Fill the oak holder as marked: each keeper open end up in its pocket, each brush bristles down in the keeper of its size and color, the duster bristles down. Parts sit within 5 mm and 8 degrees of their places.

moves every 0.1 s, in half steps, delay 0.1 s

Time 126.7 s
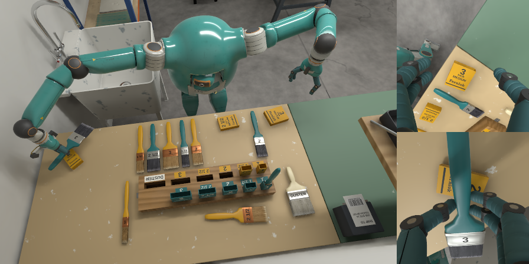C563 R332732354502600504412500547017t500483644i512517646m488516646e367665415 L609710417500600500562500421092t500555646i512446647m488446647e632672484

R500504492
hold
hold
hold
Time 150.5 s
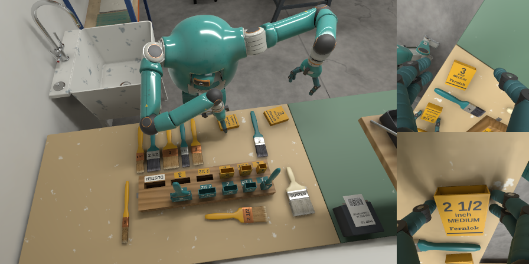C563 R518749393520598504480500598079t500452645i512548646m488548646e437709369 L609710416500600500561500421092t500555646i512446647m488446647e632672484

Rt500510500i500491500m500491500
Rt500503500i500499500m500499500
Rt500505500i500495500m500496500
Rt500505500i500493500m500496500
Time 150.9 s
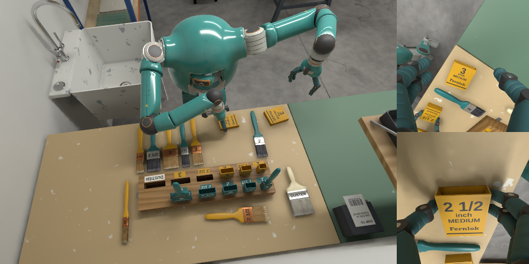C563 R518750393520598504480500598072t500457645i512547646m488544647e437709369 L609710416500600500561500421092t500555646i512446647m488446647e632672484

Rt500506500
Ri500493501m500495500
Rt500505500i500494501m500494500
hold
Ri500494500m500494500
R500490496
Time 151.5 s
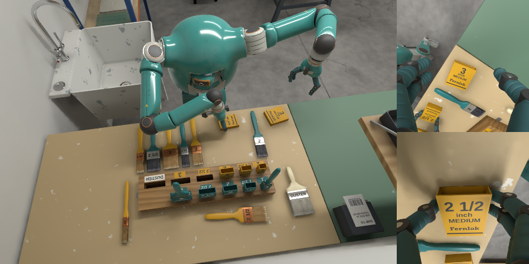C563 R518750393520598504480500598067t500459646i512544646m488543647e437709369 L609710416500600500561500421092t500555646i512446647m488446647e632672484

R500466492
R496442478486498500500
R490426456466490500500
R482426438448480506500
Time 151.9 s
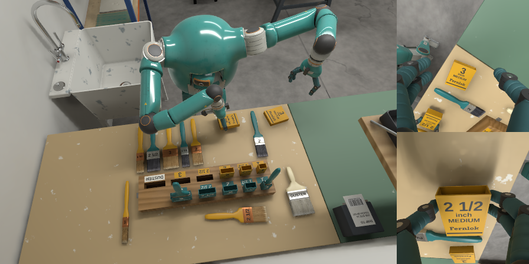C563 R518741389520598497478507597066t500459646i512543647m488542647e438705368 L609710416500600500561500421092t500555646i512446647m488446647e632672484

R474436426436470514500e494390488
R470448418432464524500e492388494
R465454412434464534500e494398502
R461460408438464542500e492404508
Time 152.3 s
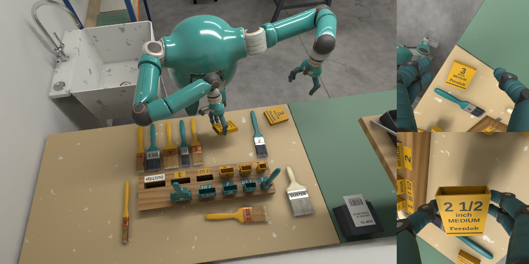C563 R513729374515591461458541581066t500459646i512543647m488542647e437683366 L609710416500600500561500421092t500555646i512446647m488446647e632672484

R459466408444464546500e486426510
R459468408448462550500e480448510
R461470406452462554500e478460510
R463476408454462556500e474466510
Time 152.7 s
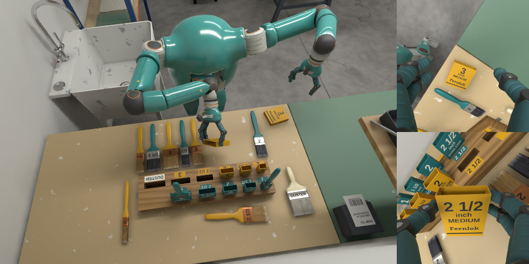C563 R503720350502567425420546538066t500459646i512543647m488542647e434667368 L609710416500600500561500421092t500555646i512446647m488446647e632672484

R463480410452460560500e474468510
R467486412456460556500
R471492408462464548500
R478504420476472532500
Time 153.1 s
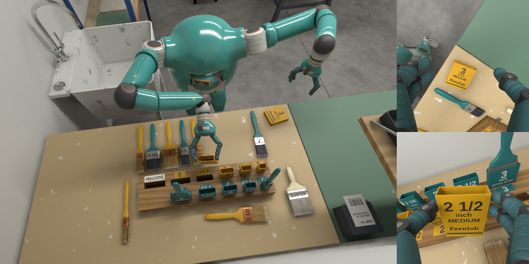C563 R496715330505540408401514501066t500459646i512543647m488542647e428660370 L609710416500600500561500421092t500555646i512446647m488446647e632672484

R488518442490480516500
R498522468498490504500
R500512486
hold
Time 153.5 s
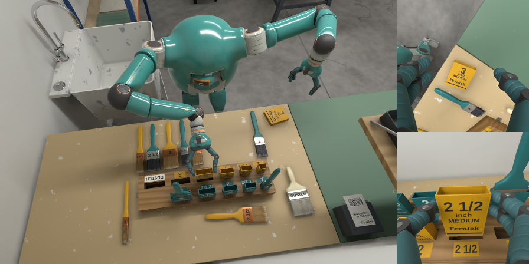C563 R494718319512534407401502488066t500459646i512543647m488542647e422661371 L609710416500600500561500421092t500555645i512446647m488446647e632672484

hold
hold
R500510500
R498520500502502498500
R498522502
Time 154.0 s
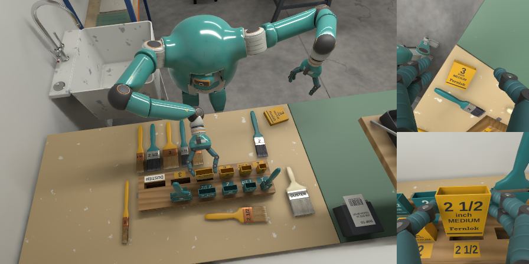C563 R494718319512534407401503488066t500459646i512543647m488542647e422662371 L609710416500600500561500421092t500555646i512446647m488446647e632672484

R500516502
R500512500
R498508498
R496506496
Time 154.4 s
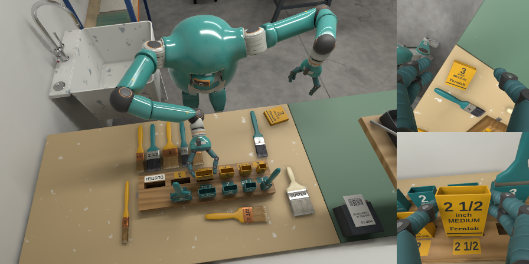C563 R494722319512534407401504489066t500459646i512543647m488542647e422665370 L609710416500600500561500421092t500555646i512446647m488446647e632672484

R494504494
R496504496498500500500
R500506500496500500500
R502510506492500502500
